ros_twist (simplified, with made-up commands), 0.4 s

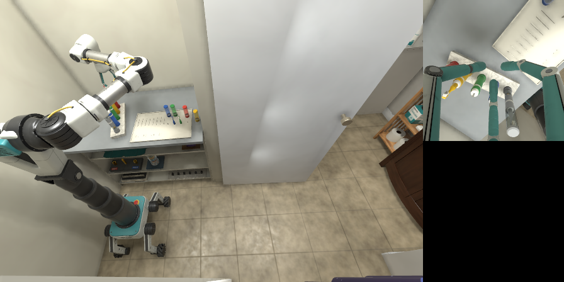R 585 -135 284, 11 -3 -99, -98 -18 -11, 29, tips 0 -21 200, 18 11 199, -18 10 199. Base. Camera -408 -776 998, 59 6 -81, -2 -100 -9

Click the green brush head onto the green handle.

twist: {linear: {x: -0.062, y: -0.226, z: -0.068}, angular: {x: 0.10, y: 0.04, z: -0.92}}
gripper: {position: 0.029}
thumb: {thumb_x: 0.000, thumb_y: 0.000, thumb_z: 0.000}
index: {index_x: 0.000, index_y: 0.000, index_z: 0.000}
middle: {middle_x: 0.000, middle_y: 0.000, middle_z: 0.000}
cmd_vel: {linear: {x: 0.000, y: 0.000}, angular: {z: 0.000}}
